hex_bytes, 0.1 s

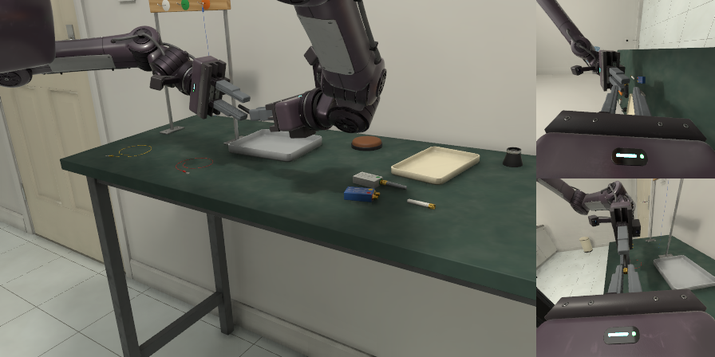R -31 220 918, -73 17 67, 68 0 74, 8. L -66 211 948, 70 30 -64, -23 95 20, 26. Camera 370, -2 35 93, 100 7 0

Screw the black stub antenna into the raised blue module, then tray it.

800800800800800800FFC803806817800800800C37
